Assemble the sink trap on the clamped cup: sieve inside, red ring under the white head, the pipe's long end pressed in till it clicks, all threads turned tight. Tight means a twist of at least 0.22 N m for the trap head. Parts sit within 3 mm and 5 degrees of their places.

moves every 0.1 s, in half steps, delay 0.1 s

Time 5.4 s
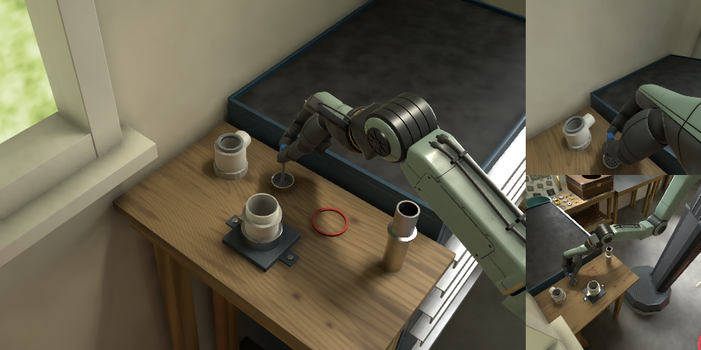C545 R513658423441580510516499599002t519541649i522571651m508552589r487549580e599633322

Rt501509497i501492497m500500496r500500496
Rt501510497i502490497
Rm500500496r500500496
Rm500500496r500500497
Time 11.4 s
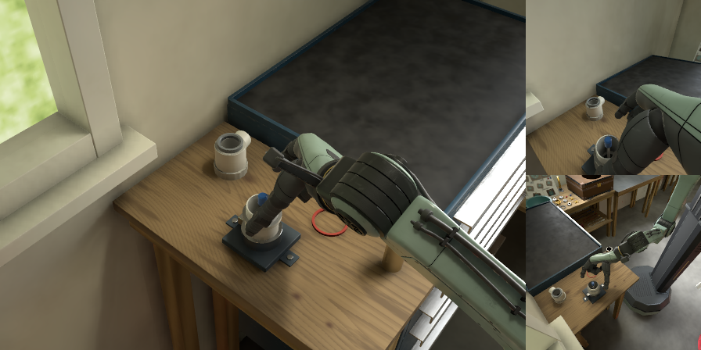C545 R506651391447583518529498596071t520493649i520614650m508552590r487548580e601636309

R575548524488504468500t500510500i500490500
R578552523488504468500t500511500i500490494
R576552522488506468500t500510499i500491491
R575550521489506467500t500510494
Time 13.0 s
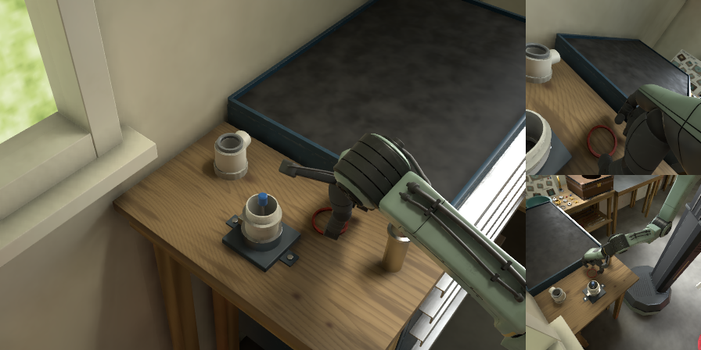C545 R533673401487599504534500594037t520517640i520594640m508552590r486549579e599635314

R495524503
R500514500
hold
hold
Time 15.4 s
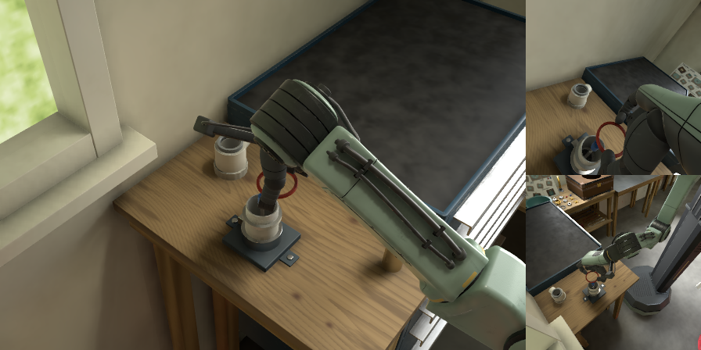C545 R506648393487599505530499595032t521521633i522591632m508553578r486551569e578627321

R484542494
R497540500
R503524500
R501508498
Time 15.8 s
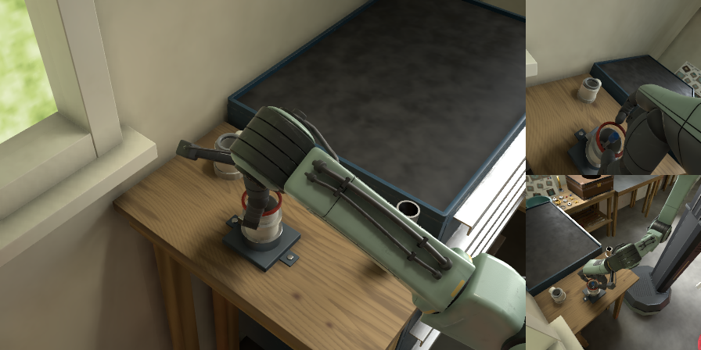C545 R503656392487599505530499595032t521521633i522591632m508553578r486551569e577626320

hold
hold
R502500501499500502500t501504498
R503502503499500504500
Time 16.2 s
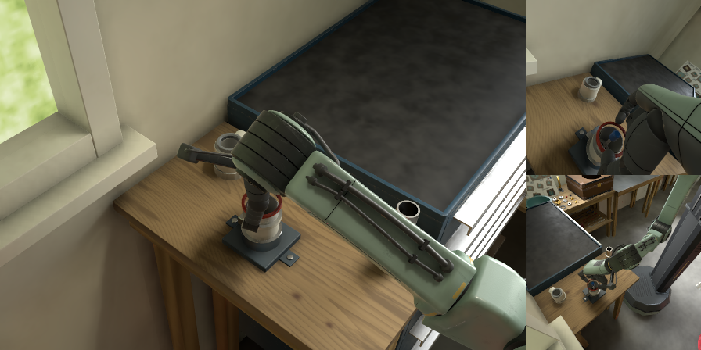C545 R503657392487599504530500595032t521521633i522591632m508553578r486551569e577627320

R503502503499500504500i500497500
R502502501499500504500
R500504500
R500508500500500503500
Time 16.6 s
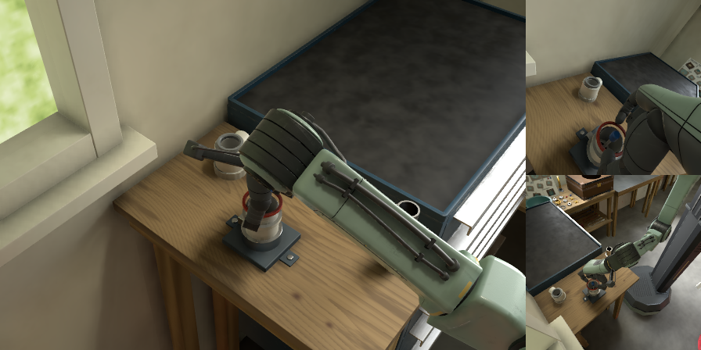C545 R503657392484599503530502595032t521521632i521591633m508553578r486551569e579627320

R502512501
R502514501
R500518500
R500518500
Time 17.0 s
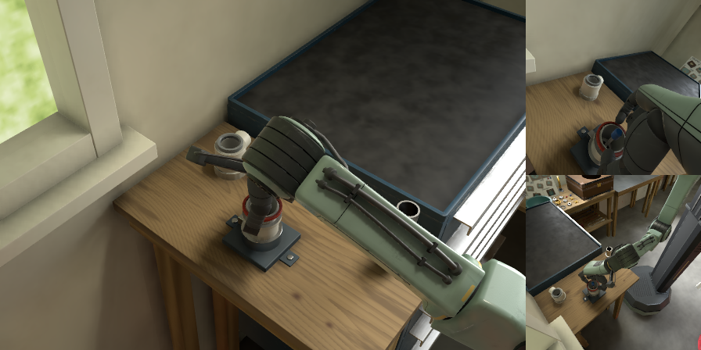C545 R503660392483598504530502595032t521521632i521591633m508553578r486551569e580628319

R500512500
hold
hold
Rt500503501i500497501
Rt501497508i498505510m500500501
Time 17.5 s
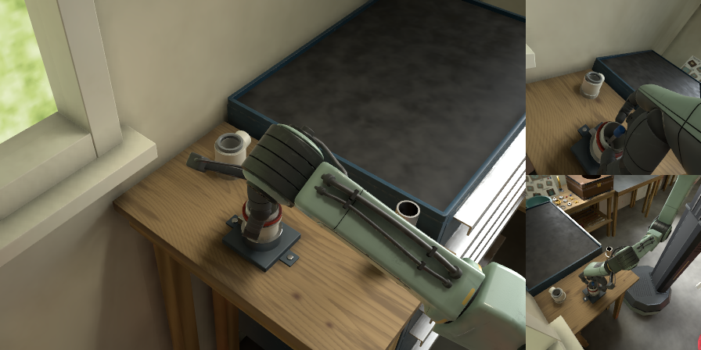C545 R503662392483598504530502595032t521521632i521591633m508553578r486551569e580628319

Rt498488515i497524515m500499505r500499503
Rt498474514i497531512m500500507r500499506
Rt498473507i501523504m500500507r500498508
Rt501481501i502507501m500500507r500499507
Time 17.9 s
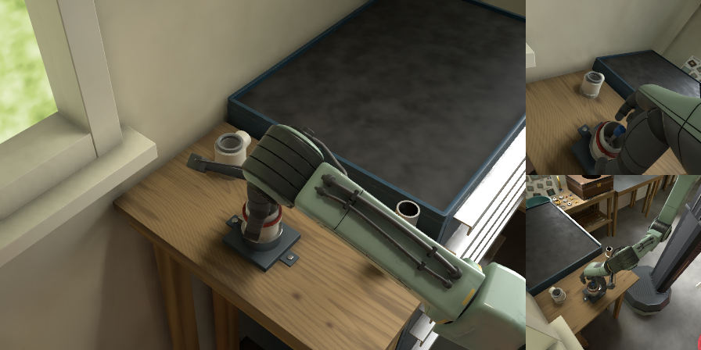C545 R503662392483598504530502595057t520508647i518615648m508552583r486550572e580628319

Ri502501501
Rt500497500i500502500r500500502
Rt499498499
hold
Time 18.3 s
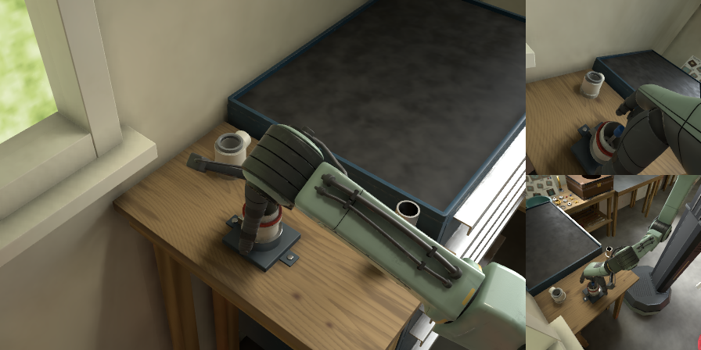C545 R503662392483598504530502595081t521489648i520624649m508552590r486548579e580628319

R500486500t499507501i500498501
R502460501t500511501i500495501
R499436510500494503500t500513501i500492501
R499420523499488507500t500512500i500491500
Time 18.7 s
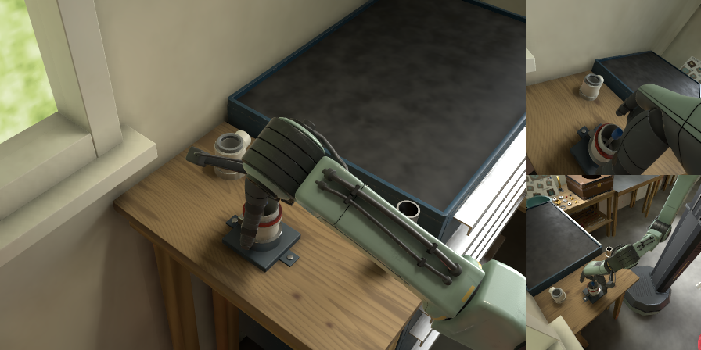C545 R503658392483598504530502595073t520494648i520621650m508552590r486548579e580628320

R497430537498480511500t500511500i500490500
R495462551497472513500i500490500
R495492560497468516500t500507500i500490500
R495510563498468517500t500501500i500499500
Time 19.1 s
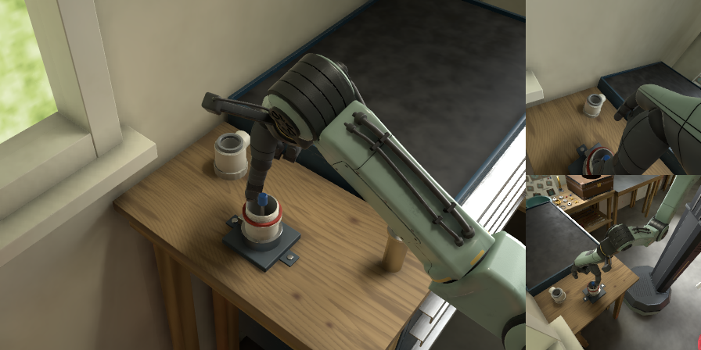C545 R502645400475597499515505599052t520509649i520608650m508552590r486548579e579626325

R495518560500470518500t500509500i500494500m500500498r500500499
R494520558500468518500t499500500i500498500m499500500r500500501
R494522561498468520500t500501500i500496500m500500501
R493522563498470520500t500507500i500493500m500500499r500500499
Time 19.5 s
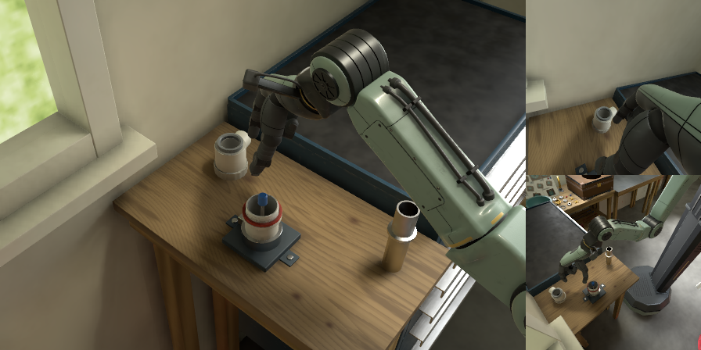C545 R500648413465593490489507599043t520515649i520601650m508552589r486548579e584626332

R494522561498470520500t501517499i501485499m500500496r500500496
R494520561498468520500t499500500i500499500m500500501r501500500
R495520560500470518500t500492500i500506500m500500502r500500502
R495520557498472517500i499508500
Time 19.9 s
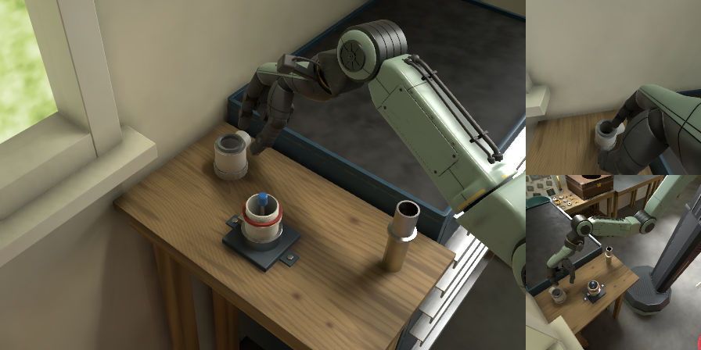C545 R498652426456587478464505593029t520524648i520591650m508552587r487548578e586622343

R495518551500474516500
R496514541499480513500
R498512530499488510500
R498506514500494506500
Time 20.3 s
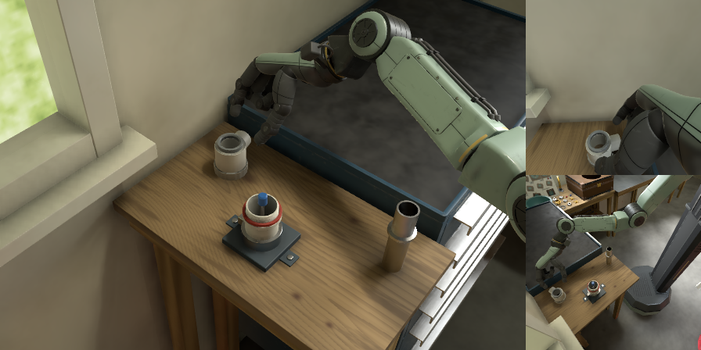C545 R497655436452582468446501584043t520514649i519599650m508552590r486548580e586613356

hold
hold
hold
R488510489
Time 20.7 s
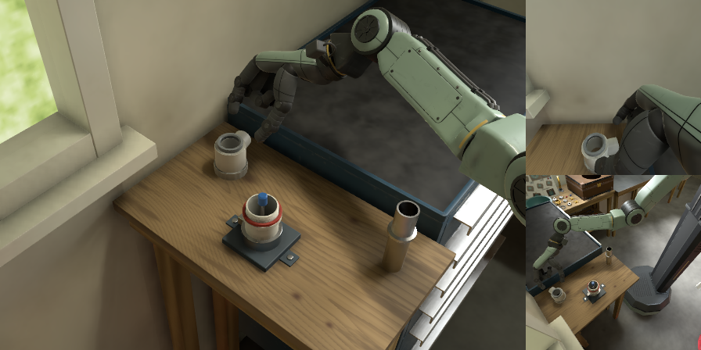C545 R496656438451581467444500583043t520514649i519599650m508552590r486548580e585611359

R476522482
R470534476
R470540476500502500500
R482540484
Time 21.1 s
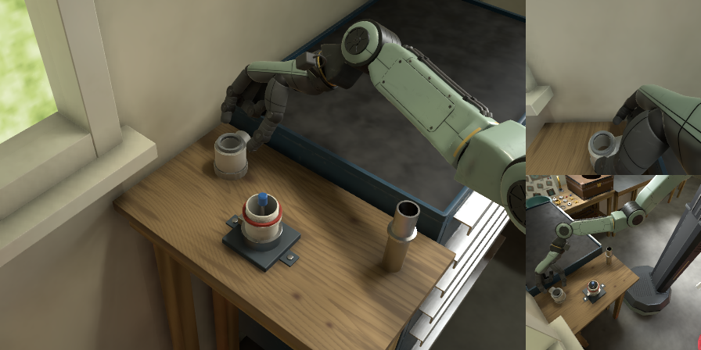C545 R492660435451581467444500583043t520514649i519599650m508552590r486548580e584612357

R494532495
R500516500
R500504500
hold
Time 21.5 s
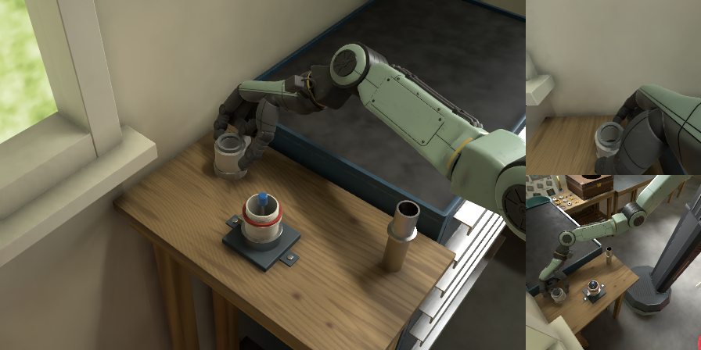C545 R490667433451581467444500583043t520514649i519599650m508552590r486548580e582612356

hold
Rt499505500i500496500
Rt499506500i500495500
Rt500506500i500495500
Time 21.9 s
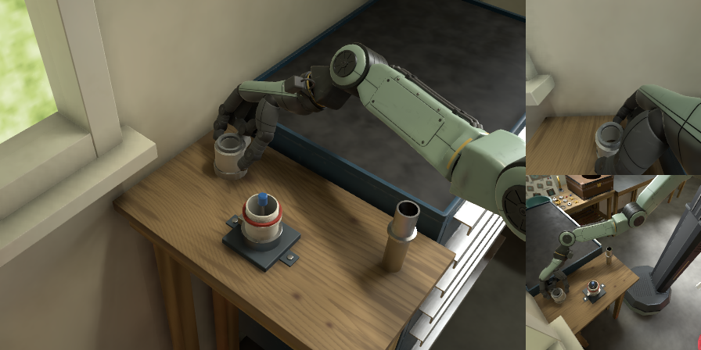C545 R489667433451581467445500583042t520515649i519598650m508552590r486548580e582612356

Rt500504500i500495500
Rt500504500i500495500
Ri500495500
Rt500499500i500499500
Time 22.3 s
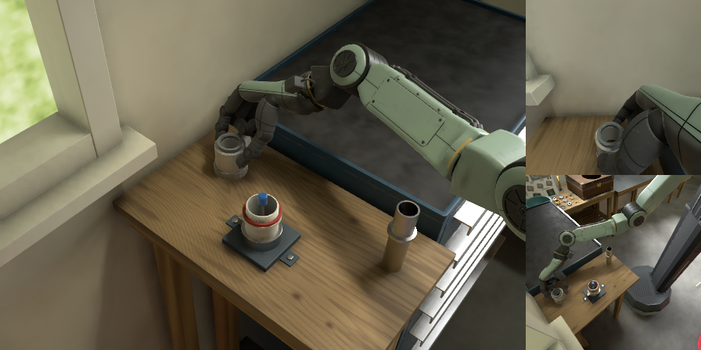C545 R489667433451581467445500583032t519521649i519591650m508552589r486548580e582612356

Rt501506499i501493499m500500499r500500499
Rt502514498i502486498m500500496r500500496
Rt501519497i502482497
Rt501518497m500500496r500500496
Rt501520496i502481496m500500496r500500497
Rm500500496r500500497
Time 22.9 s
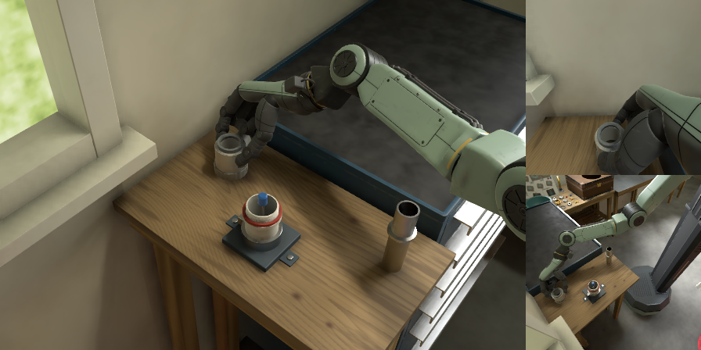C545 R489667433451581467445500583029t519522648i520589650m508552585r486548576e582612356

Rm500500496r500501497
hold
Rm500500496r500501497
R500494500
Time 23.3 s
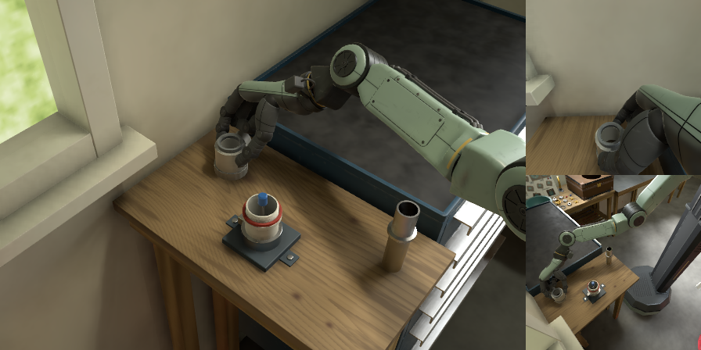C545 R489667433451581467445500583029t519523648i519589650m508552580r486549572e582612356

R500482500m500501497r500501497
R504462493
R507442480500502500500
R513436464498504499500m500501499r500501499
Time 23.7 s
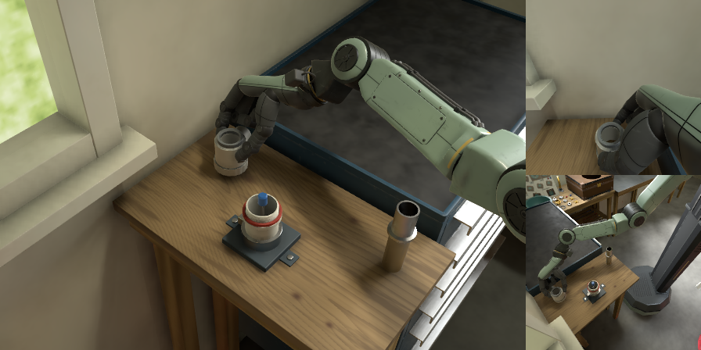C545 R489664433451581467445500583029t519523648i519589650m508553577r486550569e583613355

R518444449498504499500
R520454441500504500500
R521454433500506500500
R524452425498506499500
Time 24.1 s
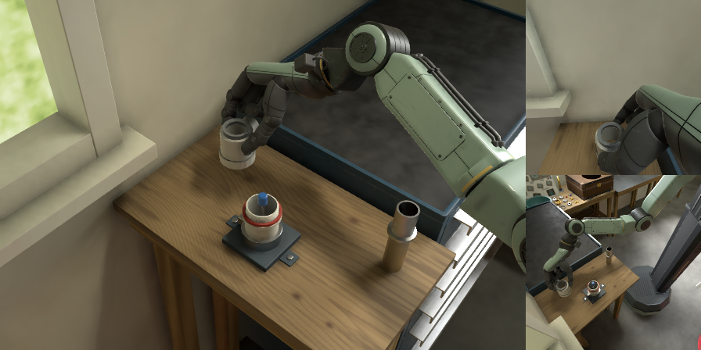C545 R493650422450581470448500585030t519523648i519589650m508554576r486551568e588621345

R525448421497506500500
R526446419499506502500
R527450418500506500500
R529458419498504499500
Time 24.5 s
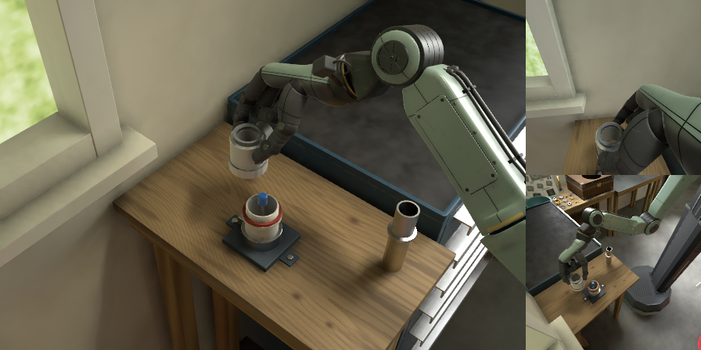C545 R498640408448581473453500588030t519523648i519589650m508554576r486551568e593629332

R520492438497502500500
R510534464497502500500
R505552486
R501546498
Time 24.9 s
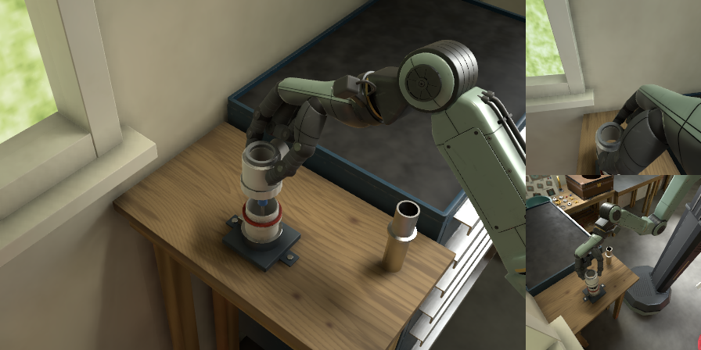C545 R503637392447581475457500590030t519523648i519589650m508554575r486551568e599633322

R500528500
hold
hold
hold
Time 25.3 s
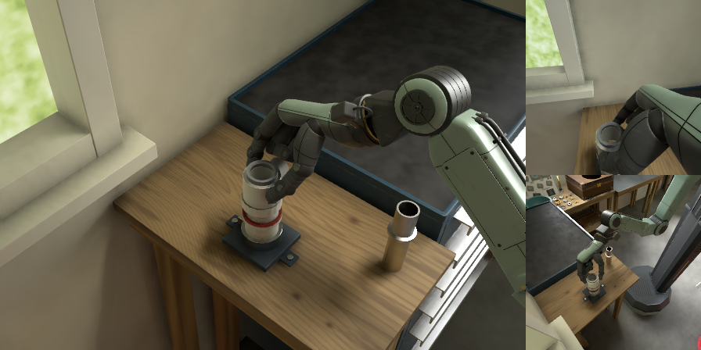C545 R503644392447581474457500590030t519523648i519589650m508554575r486551568e600634320

R502504504500500497500
R500510506
R502514504501500498500
R503514500501502498500
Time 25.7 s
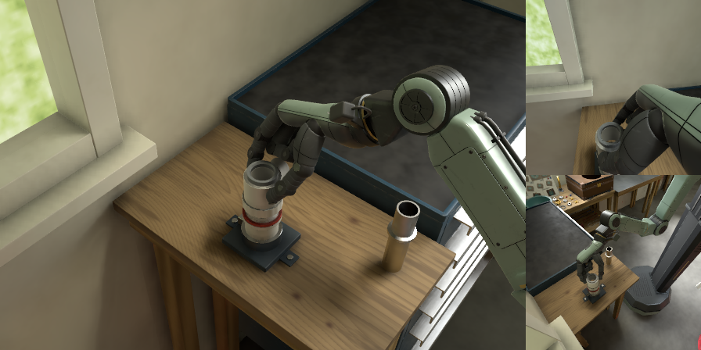C545 R504645392448582474456501590030t519523648i519589650m508554576r486551568e600634320

R503508497500514500500
R501502496500528500500
R501502496500536500500
R501502496500538500500
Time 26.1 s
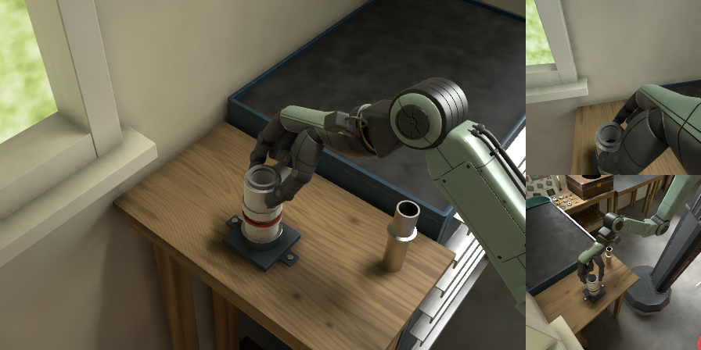C545 R504646392446582480466501594030t519523648i519589650m508554575r486551568e601635317

R501500496501538498500
R501502496501538498500
R500502494500536500500
R501500496498532499500
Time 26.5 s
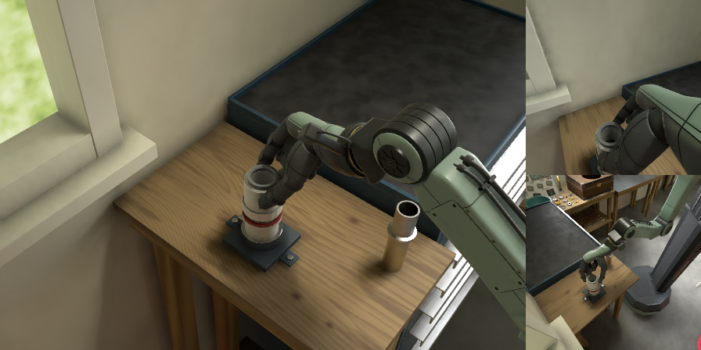C545 R504647392443582497495500600030t519523648i519589650m508554575r486551568e602636312

R500496497498520499500
R500494500
R500492500
hold
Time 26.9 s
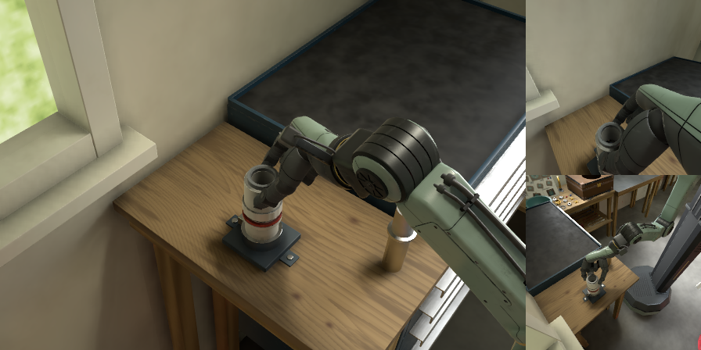C545 R504646392443582506511501599030t518523648i519589650m508554576r486551568e601636311

hold
R503498500t502515498i502486498
R503500500t501505500i501495500
Rt500499500i500501500
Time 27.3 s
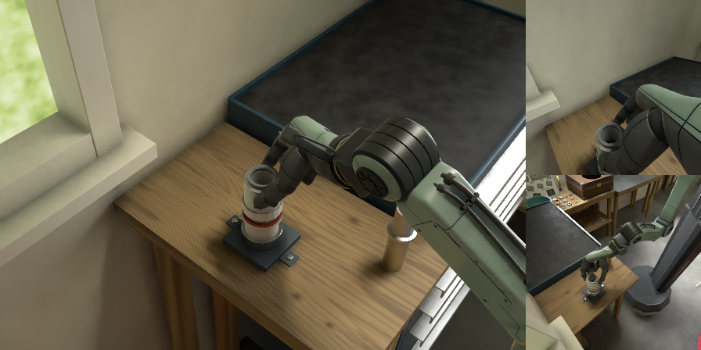C545 R504646392443582506511501599030t518523648i519589650m508554575r486551568e601635311

hold
R503502500501492490500
R508502499502484480500t500499500i500501500
R515502498500482476500t500497500i500503500
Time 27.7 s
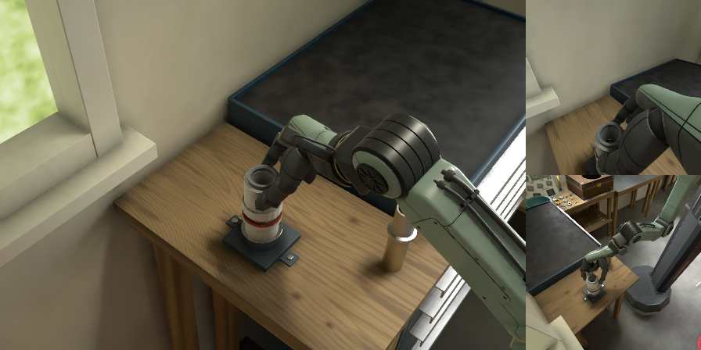C545 R504646392447585504507499600033t518521649i519591650m508554575r486551568e600635312

R522500496499482477500t500493500i500507500m500499504r500499503
R529498488500482479500t501491500i500509500m500498508r500498507
R534498479501482477500t501490500i500510500m500498509r500497508
R535500464500482476500t501490500i500510500m500500508r500499507
